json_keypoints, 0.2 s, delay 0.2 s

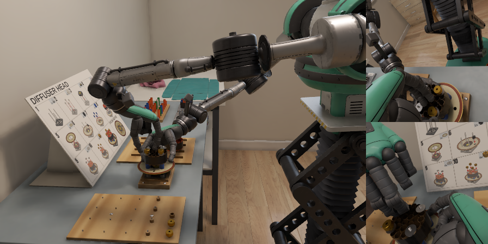R 528 96 878, 1 86 -51, 100 -1 1, 44, tips 18 7 125, 16 88 126, 6 44 72, -10 41 64, -21 39 58. L 548 136 935, 0 1 -100, 76 65 1, 24, tips 15 -27 124, 24 -66 125, 6 -67 125, -10 -40 66, -22 -39 60. Base. Camera 372 929 1296, 9 -94 -34, -100 -8 -2
{"right": {"points": [526.3, -7.5, 938.9, 495.8, 96.0, 877.4, 559.6, 95.7, 878.2], "thumb": [18.3, 6.8, 124.9], "index": [16.3, 87.6, 125.8], "middle": [6.2, 43.6, 72.1], "ring": [-9.6, 40.9, 63.8], "little": [-21.2, 39.3, 58.3]}, "left": {"points": [547.8, 135.3, 1055.0, 564.7, 150.5, 935.1, 531.1, 121.6, 934.9], "thumb": [15.2, -27.1, 124.2], "index": [23.9, -66.2, 125.2], "middle": [6.5, -66.7, 125.3], "ring": [-10.0, -40.3, 66.1], "little": [-21.7, -38.7, 59.7]}, "base": [0.0, 0.0, 0.000]}

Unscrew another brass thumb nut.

{"right": {"points": [526.3, -7.1, 936.2, 495.6, 96.0, 874.2, 559.4, 95.7, 874.9], "thumb": [15.0, 6.6, 124.8], "index": [15.2, 87.4, 125.7], "middle": [6.2, 43.6, 72.2], "ring": [-9.6, 41.0, 63.1], "little": [-20.8, 39.3, 58.0]}, "left": {"points": [548.7, 135.9, 1049.6, 561.5, 147.6, 929.7, 536.2, 125.9, 929.5], "thumb": [15.3, -32.6, 124.2], "index": [23.9, -59.4, 125.3], "middle": [6.5, -59.4, 125.4], "ring": [-10.1, -40.4, 65.5], "little": [-21.5, -38.6, 59.7]}, "base": [0.0, -0.1, 0.000]}
